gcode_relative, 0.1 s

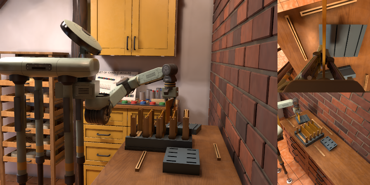R 631 90 97, 4 -1 -100, 92 -40 4, 2. Base. Camera 439 -1553 411, 1 99 -12, 100 0 2

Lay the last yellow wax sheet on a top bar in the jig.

G91 G1 X0.0 Y0.0 Z0.0 A0.0 B0.0 C0.0 S0.0
